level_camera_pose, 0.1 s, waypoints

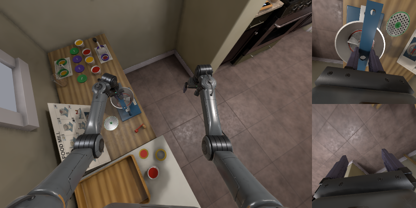R 239 743 382, 0 100 0, -100 0 4, 94. L -259 815 375, 0 100 -1, -89 0 -45, 29. Base. Camera 1013, 0 93 36, 100 0 0
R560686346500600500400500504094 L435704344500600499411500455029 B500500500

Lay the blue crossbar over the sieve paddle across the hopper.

L437704345500600500411500454000
